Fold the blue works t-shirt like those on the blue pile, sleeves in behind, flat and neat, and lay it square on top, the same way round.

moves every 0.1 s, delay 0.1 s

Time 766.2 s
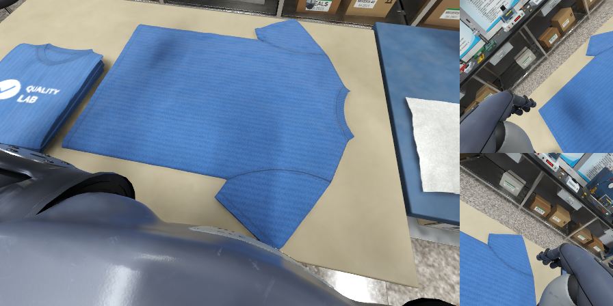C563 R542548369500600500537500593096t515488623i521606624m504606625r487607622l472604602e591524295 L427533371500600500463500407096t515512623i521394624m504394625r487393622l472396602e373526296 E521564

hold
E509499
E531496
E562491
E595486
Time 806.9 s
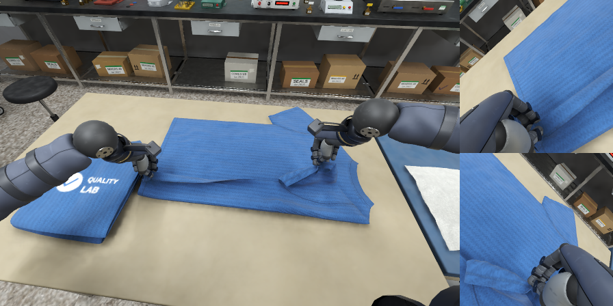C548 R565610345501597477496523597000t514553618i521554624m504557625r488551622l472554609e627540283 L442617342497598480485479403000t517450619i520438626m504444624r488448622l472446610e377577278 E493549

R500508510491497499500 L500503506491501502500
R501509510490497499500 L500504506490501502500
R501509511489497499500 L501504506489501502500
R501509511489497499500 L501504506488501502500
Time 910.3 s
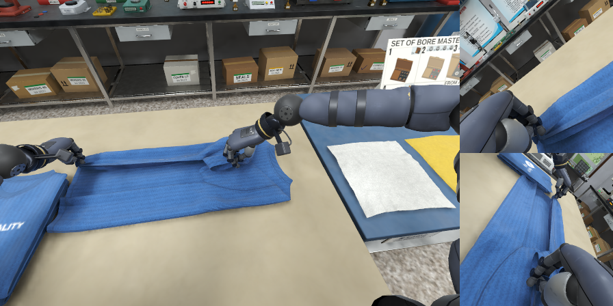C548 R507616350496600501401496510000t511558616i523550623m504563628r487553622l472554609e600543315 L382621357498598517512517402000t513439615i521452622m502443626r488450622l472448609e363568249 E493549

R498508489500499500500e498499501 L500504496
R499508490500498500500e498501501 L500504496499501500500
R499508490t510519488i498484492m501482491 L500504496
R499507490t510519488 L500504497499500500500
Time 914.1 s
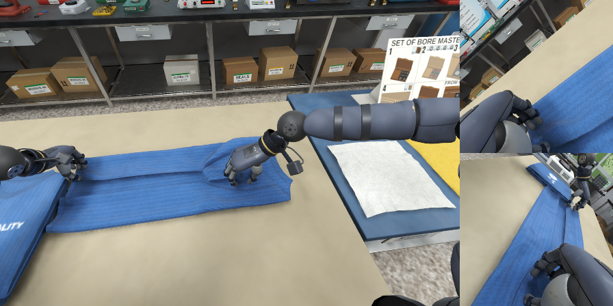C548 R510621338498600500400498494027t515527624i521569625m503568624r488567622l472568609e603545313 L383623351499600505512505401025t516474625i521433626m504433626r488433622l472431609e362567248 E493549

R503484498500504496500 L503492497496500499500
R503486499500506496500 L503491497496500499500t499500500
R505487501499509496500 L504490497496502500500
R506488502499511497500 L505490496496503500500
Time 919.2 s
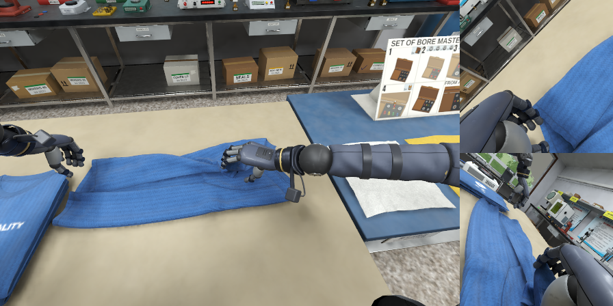C548 R505615342457588519419453535064t515507624i521586625m504586625r487587622l473589609e617559299 L391609343500599486494486401025t515473624i521433626m504433626r488433622l472431609e362563250 E493549

R500498499497500494500
R499496499496500492500
R499496499496501490500
R500496500495501488500
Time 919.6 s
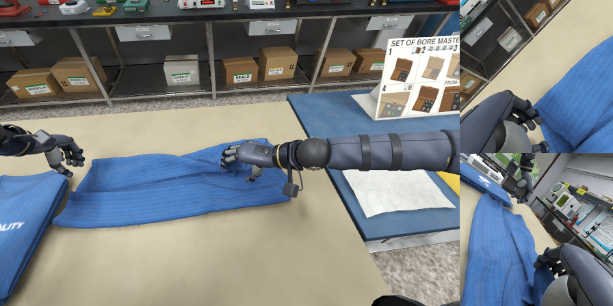C548 R505614341466593515415463537064t515507624i521586625m504586625r487587622l473589609e615553302 L391609343500599486494486401025t515473624i521433626m504433626r488433622l472431609e362563250 E493549

R500496500494500487500
R500496500494500485500
R500496499494500484500e476465515
R500495499493501484500e475465513
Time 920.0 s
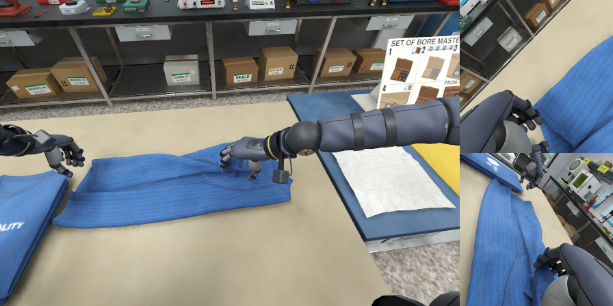C548 R506613341486599506410484540064t515507624i521586625m504586625r487587622l473589609e608540309 L391609343499599486494486401025t515473624i521433626m504433626r488433622l472431609e362563250 E493549

R500495500493501484500
R500496500493500484500
R500496499493500483500
R500496499493500483500
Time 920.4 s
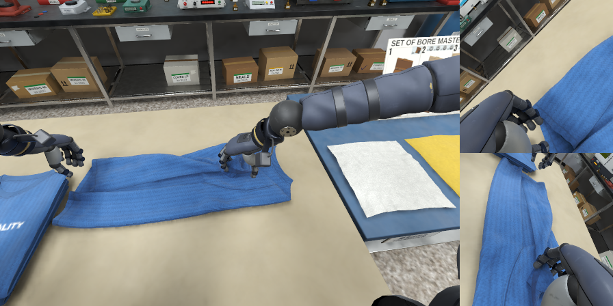C548 R507611340510599495410511541064t515507624i521586625m504586625r487587622l473589609e596527314 L391609343500599486494486401025t515473624i521433626m504433626r488433622l472431609e362563251 E493549

R499496499493501484500
R499496499493501484500
R500496500494500485500e471490508
R500497500494500486500e471492507
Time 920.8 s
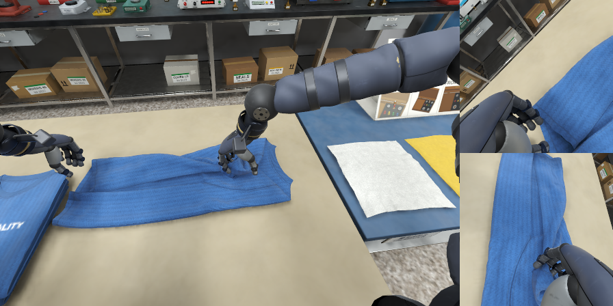C548 R508609339534593484416538539064t515507624i521586625m504586625r487587622l473589609e584522319 L391609343500599486494486401025t515473624i521433626m504433626r488433622l472431609e362563251 E493549

R500498499494500486500
R500498499495500488500
R500498500496501490500
R501499500496501491500
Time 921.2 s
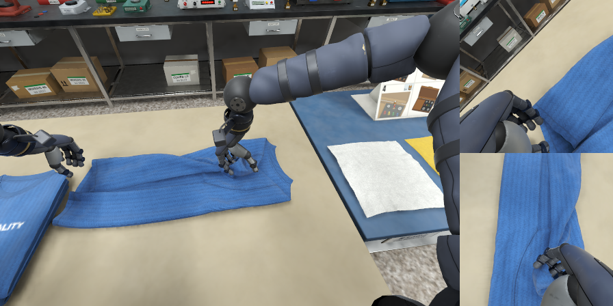C548 R509608339551583476425556535064t515507624i521586625m504586625r487587622l473589609e573519322 L391609343500599486494486401025t515473624i521433626m504433626r488433622l472431609e362563250 E493549

R501499500497500492500
hold
hold
R501500499500500500500
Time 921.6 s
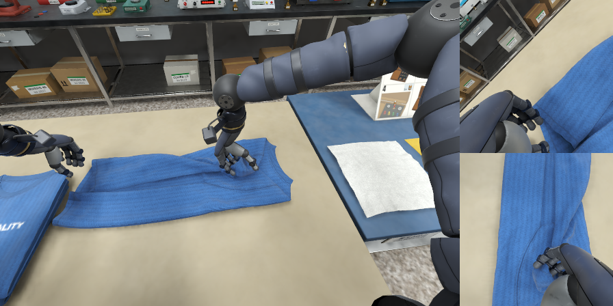C548 R509607339558577473431564533064t515507624i521586625m504586625r487587622l473589609e567520323 L391609343500599486494486401025t515473624i521433626m504433626r488433622l472431609e362563250 E493549

hold
R500500500
hold
Rt505503501i500503500
Rt532520499i501516498m500511501r500504500
Rt552544486i503539487m500528501r499516499l497506498
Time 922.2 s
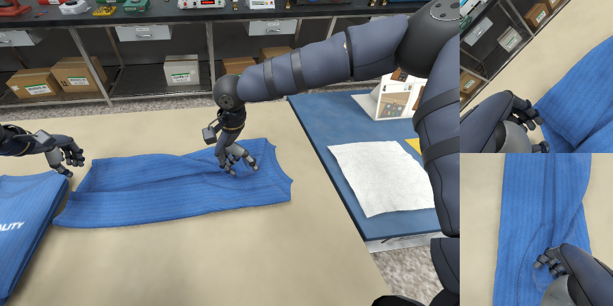C548 R509607339558577473431564533064t515507624i521587625m504586625r487587622l473589609e567520323 L391609343500599486494486401025t515473624i521433626m504433626r488433622l472431609e362563250 E493549

Rt551566468i505548477m500550490r497538491l492520490
Rt520574455i504538476m501549481r496545484l490527482
Rt488560460m501537478r496536482l491525480
Rt480534478i501509491l495514487
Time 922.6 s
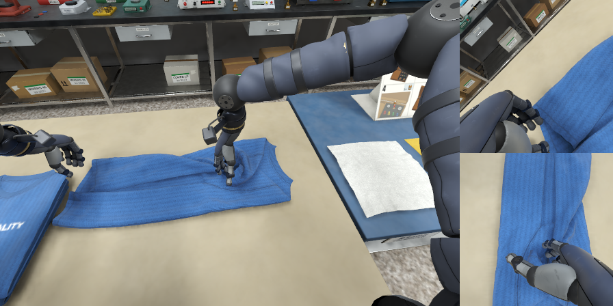C548 R509607339558577473431564533050t576569597i526635606m504633619r485622615l466606601e567520323 L391609343500599486494486401025t515473624i521433626m504433626r488433622l472431609e362563251 E493549

Rt489511493m500509491r499510491
Rt495503499r499507493l498504495
hold
hold
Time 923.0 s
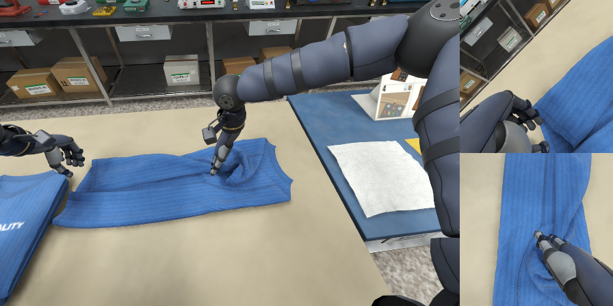C548 R509607339558577473431564533031t558602575i527644597m504653603r482643600l462618591e567520323 L391609343500599486494486401025t515473624i521433626m504433626r488433622l472431609e362563251 E493549

Rt499501499l499503496
hold
hold
R500497500501502502500 L501501499500503500500t500501500i500499500m500499500r500499500l500499500
R501493500502504504500 L502502499501507500500t500506500i500495500m500494500r500494500l500494500
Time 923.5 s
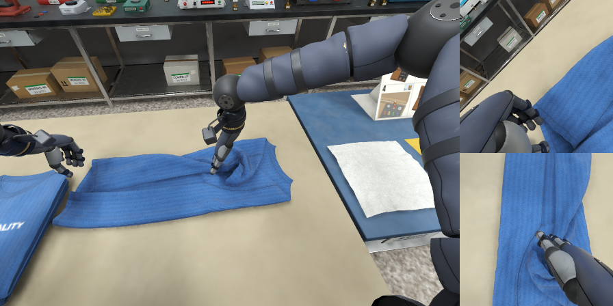C548 R509607339557577473431564534030t556604575i527644597m504653602r482645598l461619590e567520323 L391609343500599486493486401025t515473624i521433626m504433626r488433622l472431609e362563250 E493549

R501491500503506506500 L502502498501509499500
R501490500504507507500 L502503498502511499500
R502491500504508508500 L502504498502513499500
R502492501505508509500e519491491 L502505498502514499500
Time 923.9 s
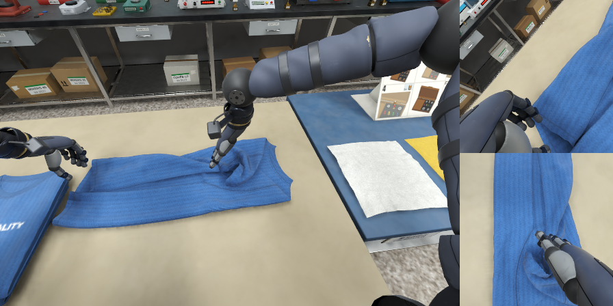C548 R509603339547584472429555543030t556604575i527644597m504653602r482645598l461619590e573517321 L391610343498599489478489403035t515478624i521428626m504428626r488427622l472425609e362563249 E493549

R502495501506509509500 L503505498502515498500
R502497500507511508500 L503505497502516498500
R501499500508512507500 L503505497503517499500
R501500500509512507500e514497493 L503505497503518499500
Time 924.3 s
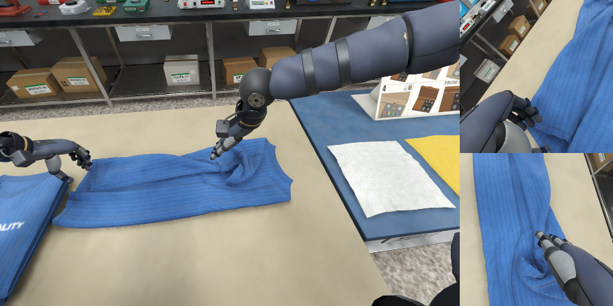C548 R509602339532591475430541559030t556604575i527644597m504653602r482645598l461619590e580514317 L393613342498600492456492411036t515479624i521428626m504427626r488427622l472425609e362563248 E493549

R501500499509511507500e516503495 L502505498502518498500
R501500499508511508500 L503505498502517498500
R501501500508512508500e514507497 L504505497502517499500
R501501499508511507500e514513499 L503506497502517499500
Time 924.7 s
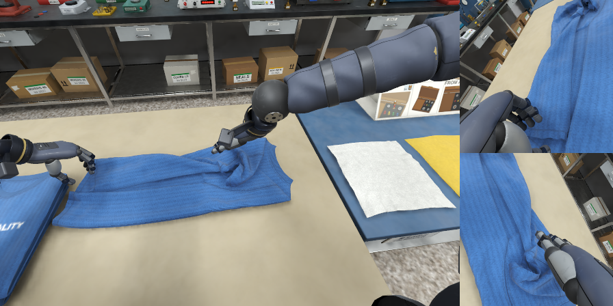C548 R509602339518597483439524575030t556604575i527644597m504653602r482645598l461619590e586514314 L394615341499600496433497425036t515479624i521428626m504427626r488427622l472425609e362565249 E493549

R500501499508511506500 L502505498503516498500
R500501500507510506500 L502504498502514499500
R500501499507509506500 L502504498502513499500
R500502499506508505500 L502504498502512499500e501501505
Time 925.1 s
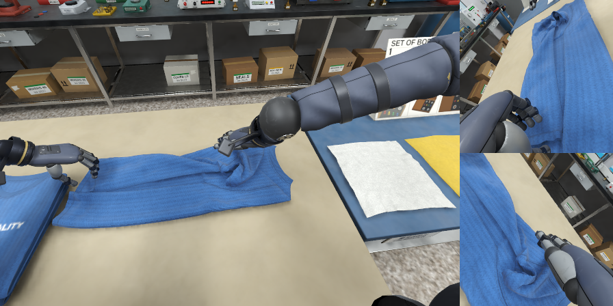C548 R509602340506600493450509586030t556604575i527644597m504653602r482645598l461619590e591518314 L395617340501600500418500443036t515479624i521428626m504427626r488427622l472425609e363567251 E493549

R500502499505507504500 L502504498501510499500
R500502500504505503500 L501502499501508499500
R500501500502503502500
L500500499500501500500
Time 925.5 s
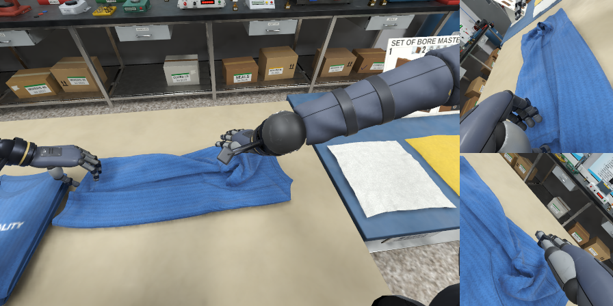C548 R508603340500600500458500591030t556604575i527644597m504653602r482645598l461619590e593521314 L396618339503600501411503455036t515479624i521428626m504427626r488427622l472425609e364568253 E493549

hold
L500500500
Rl500503496
Rt510492504i499495505m500498502r500499500
Rt522467520i497485515m500487512r501494506l500503497
Rt514437538i496476520m500476518r503487512l502499502
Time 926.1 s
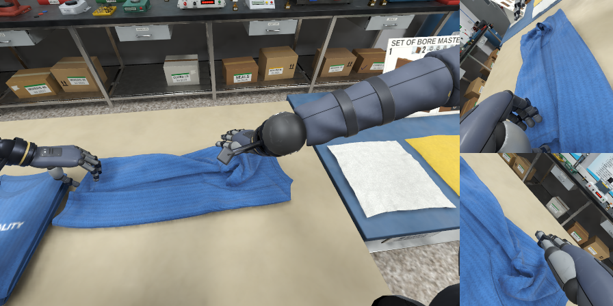C548 R508603340500600500459500591030t557603575i526643598m504653602r482645598l461619590e593521314 L396618339503600501411503455036t515479624i521428626m504427626r488427622l472425609e364568253 E493549

Rt481414545i496469521m499466518r504478517l507491509
Rt442412532m500467513r504476516l509487512
Rt445442514i498485507m500477506r503480510l508490508
Rt467468500m500488503r502483507l504494505
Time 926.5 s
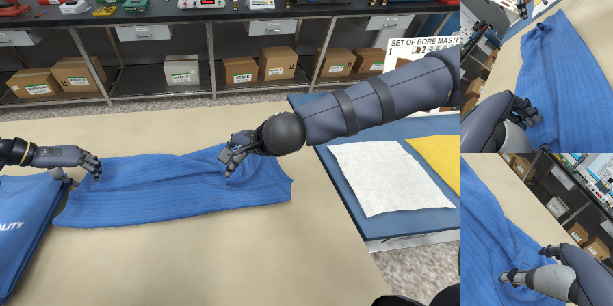C548 R508603340500600500458500591081t553519623i522612622m504619623r486624615l467613596e593521314 L396618339503600501411503455036t515479624i521428626m504427626r488427622l472425609e364568253 E493549

Rt489488497l502496503
Rt494495498
Rt495503501i500495502m500497500r500496501l502496502 Lt500496500i500503500m500503500r500503500l501503500
R500501500t497513501i500484502m500489500r500489500l501491505 Lt501492499i500505499m500502499r500504500l501504500
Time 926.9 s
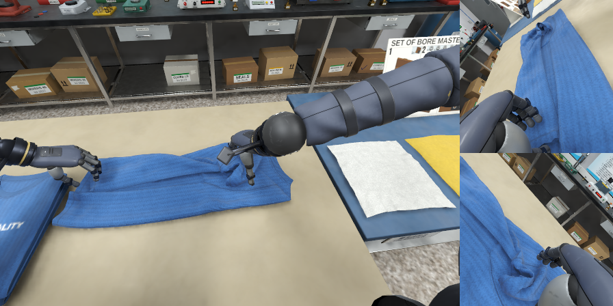C548 R508603340500600500458500591096t518488623i521606624m504607626r488607621l471606602e593521314 L396618339502600501411503455036t515479624i521428626m504427626r488427622l472425609e364568253 E493549

R500502500500501500500t499517501i500484501m500488499r500488500l501491505 Lt500497500i500503500m500502500r500502500l500502500
R499502500500502500500t500513500m500489500r500489500 L500501500t501492499i500505499m500503499r500502500l500502500
R499502500500503500500t500511500i500492499m500488500r500488500l501492503 L500502500t500501500i500499500m500501500
R499503500501503500500t500513500i500488500m500488500r500488500l500491503 Li500499500m500502500
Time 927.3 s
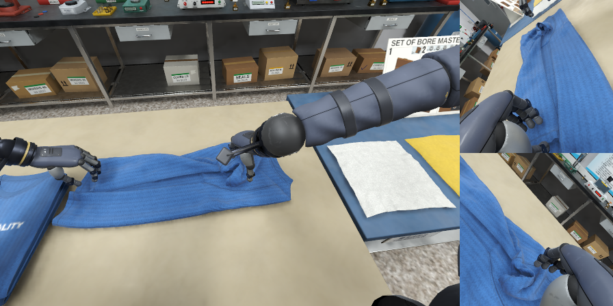C548 R508604340500600500460500592073t515504624i521590625m504595625r488595622l472596606e592522315 L396618339502600501411503455027t515473624i521432625m504430625r488430622l472428609e364568253 E493549

R500504500501502500500t500514500i500487500m500488500r500488500l500492502 L501501500
R500504500500502500500t500511500i500488500m500488500r500488500l500487501 L501502501
R500504500500503500500t500509500i500489500m500488500r500488500l500488500 L501502501
R499503501500503500500t500507500i500495500m500488500r500488500l500489500 L500502500
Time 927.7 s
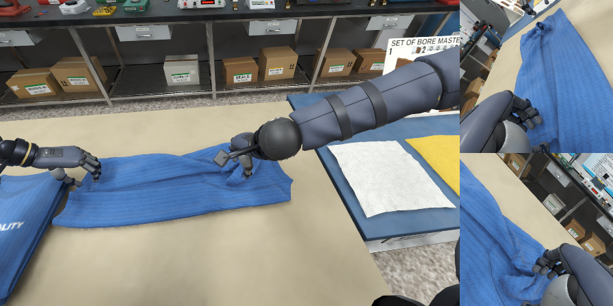C548 R508605340500600501463499593045t515518624i521576625m504580625r488581622l473585609e591523316 L396619339502600501411503455027t515474624i521432625m504432625r488431622l473429609e364569253 E493549

R499503500500503500500t500502500i500495500m500495500r500495500l500495500 L500502500
R499504500500503500500t500503500m500496500r500496500l500495500 L501502500
R499504500501503500500t500506498i500495499l500496500 L501502500
R500504501501503500500t500501500i500499500l500499500 L501502500
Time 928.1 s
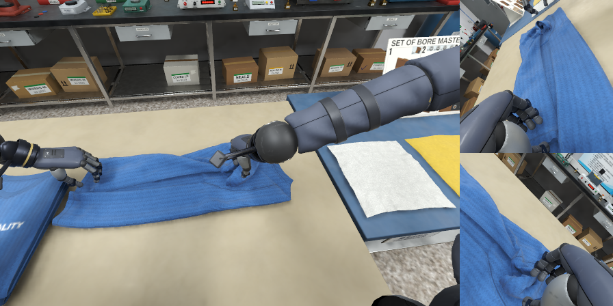C548 R508607340500600501468499595031t515523625i521569625m504570625r488571622l472574609e589524317 L396620339502600501411503455027t515474624i521432625m504432625r488431622l473429609e364569253 E493549

R500504500500503500500t500506498i500496499m500498499l500498500 L500502501
R499504500500503500500t500498501i500502501m500499500l500499500 L500502501
R499503501500503500500 L501502500
R499503501500503500500 L501503500
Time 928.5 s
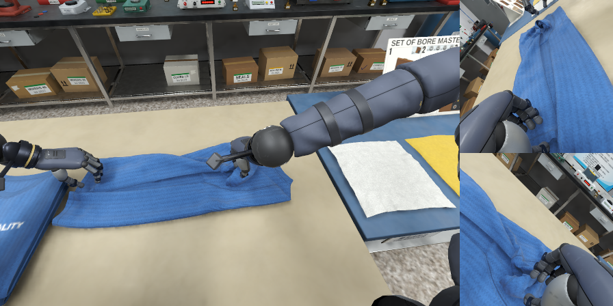C548 R507609340500600501472499596024t515528623i521566625m504568625r488569622l472571609e588526319 L396621340502600501411503455027t515474624i521432625m504432625r488431622l473429609e364569253 E493549

R499504500500503500500 L500503500
R499504500501503500500 L500502500
R500504500501503501500 L500502500
R500503500500502500500 L500503500
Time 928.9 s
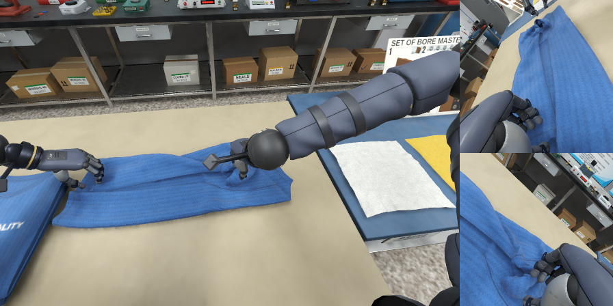C548 R507610341500600502477498597028t515525625i521568626m504568625r488569622l472571609e586527320 L396622340502600501411503455027t515474624i521432625m504432625r488431622l473429609e364570253 E493549

R500503500500502500500 L500503499
R499503500500502500500 L500502499
R499503500500503500500 L500502500
R499503500 L500502500
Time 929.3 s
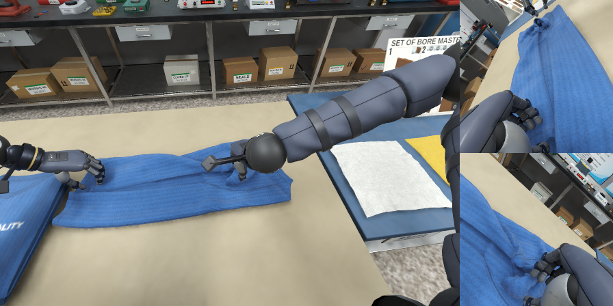C548 R507612341500600502480498598028t515525625i521568626m504568625r488569622l472571609e585528321 L396623340502600501411503455027t515474624i521432625m504432625r488431622l473429609e364570253 E493549

R500503500501502500500e496499502 L500503500
R500505500 L500502500
R500507500 L501502500
R500510500 L500502500
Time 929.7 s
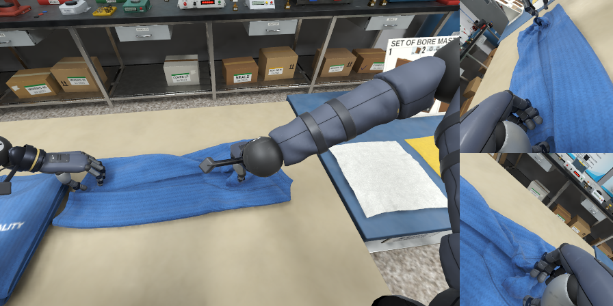C548 R506614341500600503483497599028t515525625i521568626m504568625r488569622l472571609e583529322 L396625340503600501411503455027t515474624i521432625m504432625r488431622l473429609e365571254 E493549

R500511500 L500502500
R500511500 L500502500
R500512500
R500512500 L500501500
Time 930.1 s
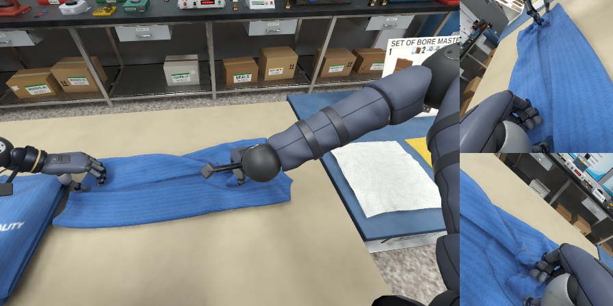C548 R506618341500600503483497599028t515525625i521568626m504568625r488569622l472571609e582533323 L396626340503600501411503455027t515474624i521432625m504432625r488431622l473429609e365571254 E493549

R501511500 L500501500
R501510500
R500509500e497503502 L501501500
R500506500
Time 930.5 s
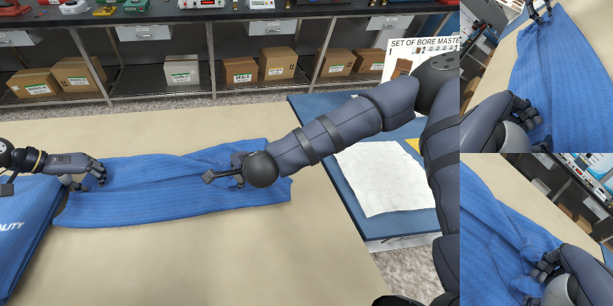C548 R507623341500600503483497599028t515525625i521568626m504568625r488569622l472571609e582537324 L396626340502600501411503455027t515474624i521432625m504432625r488431622l473429609e365571254 E493549

hold
Rm500501500
Ri500500499
hold
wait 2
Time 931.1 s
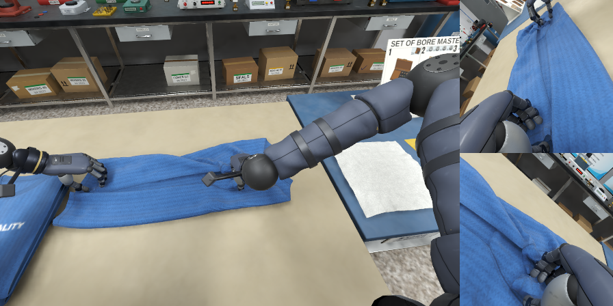C548 R507625341500600503483497599028t515525625i521568625m504568625r488569622l472571609e581537324 L396627340502600501411503455027t515474624i521432625m504432625r488431622l473429609e365572254 E493549

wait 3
Rt500502500i500498501m500498500r500498500l500498500 Lt500499500i500502500m500502500r500502500l500502500
R500500501t501512497i500496499m500497499r500495500l500495500 L501500500t500494499i500504499r500506500l500506500
Rt503527491i500488497m500493498 L502500501t500498500i500503500m500503500r500504500l500503500
R500500501t505539482i500480493m500489496r500495500l500495500 L502500501t500494499i500504499r500505500l500505500
R500500501t504532483 Lt502483495i499509498m500505498r500504500l500504500
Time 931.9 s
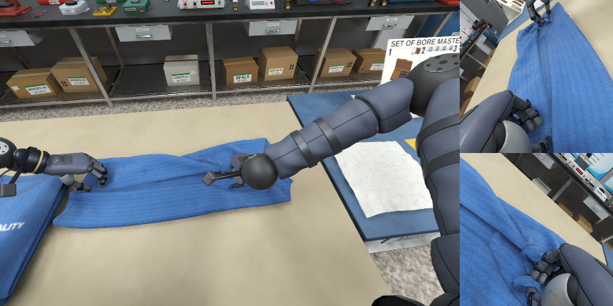C548 R507625341500600503483497599005t517542620i521561623m504564624r488565622l472567609e581537324 L397627340503600501411503455021t515471624i521435625m504435625r488435622l472433609e365572254 E493549

R500500501t503522488i499485494m500492497r500497500l500497500 L502500501t500498501i500504500m500505500
R500500501i498483493m500493498r500497500l500497500 Lt499501502
R500500501501500500500t503520489i498482493r500497500l500497500 L502500501500500499500t499505503i500500502m500503501r500503500l500502500
R500500501t504520488i499481493m501493498r500497500l500497500 L502500501501500499500t500499500i500501500m500501500r500504500l500504500
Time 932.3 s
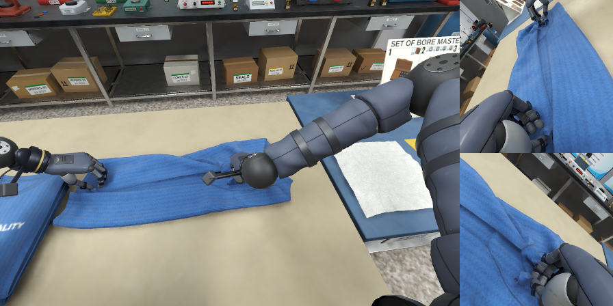C548 R507625342500600503483497599000t516550618i520561624m504559623r488561622l472563609e581537324 L397627340503600501411503455012t515467624i521439625m504439625r488439622l472437609e365572254 E493549

R500500501501500501500t504521488i500480493m501492498r500497500l501497500 Lt502479493i499511497m500506498r500505500l500505500
R499500501i501479492 L501499500500500499500t504465483i499519492m500510496r500505500l500505500
R500500501501500500500t504522487i500478491m500491497r500498500l500498500 L502499500500500499500t505464479i499520491m501511495
R500500501t504523486m500491496r500498500l500498500 L502500501501500499500t505469481i499520491m501508496r500503500l500503500
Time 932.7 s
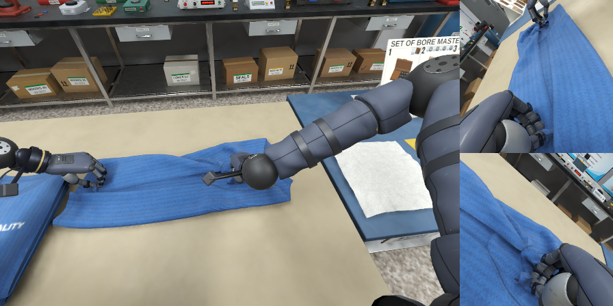C548 R506625342499600505483495598000t517550618i522561625m504558624r488557622l473559609e581538324 L398627341504600502411505455000t515456621i521443624m504446623r488445622l472443609e365572254 E493549

R500501501501500500500r500498500l500498500
Ri502477491m501491496 L501500501m500507497
R500500500 Lt505470482i498521490m500508497r500502500l500502500
Rt506523486
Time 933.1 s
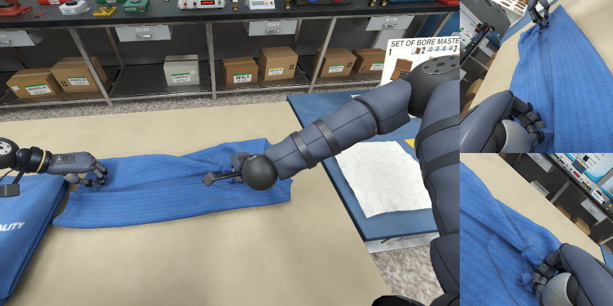C548 R506625343499600506483494598000t515550618i517562625m503557624r488556622l473557609e581538324 L399627341505600503411506455000t515454621i522443625m505446623r488447622l472445609e365572254 E493549

Rt505524486i502476490m501490496r500499500l500499500 Li498522490
Lm500508497
Rr500498500 Lt506470482i499523490
Rt505524485l500499500 Lr500501500l501501500
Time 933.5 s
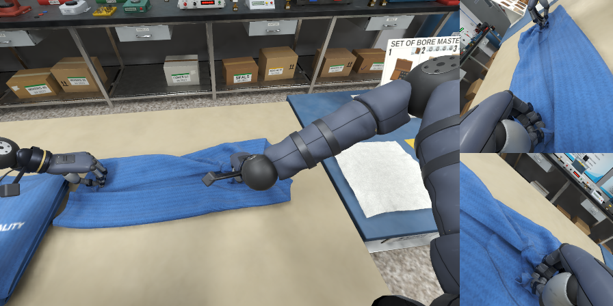C548 R506625343499600506483494598000t515551619i518562625m503557624r488555622l472556609e581538324 L399627341505600503411506455000t515453621i522443625m504447623r488448622l472447609e365572254 E493549

Ri502475490 Lt505470482m501509496
Rm502489495 Li498523489r500502500
Lt506469481i498524489l500501500
Lm501509496
Rt506525484
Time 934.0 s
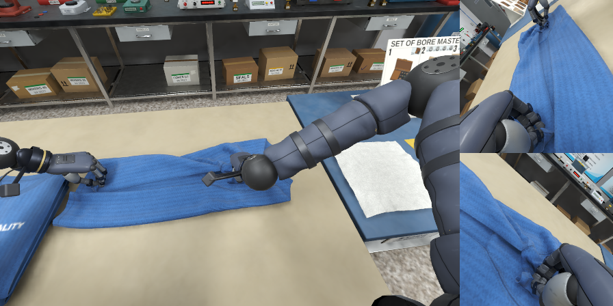C548 R506625343499600506483494598000t515550619i516562626m504557625r488554622l472556609e581538324 L399627341505600503411506455000t514453621i521443625m504448624r488450622l473448609e365572254 E493549

Ll500501500
Rl500499500
Lm500510495
Li498525488
Lt506469481
R500496500 L500498500
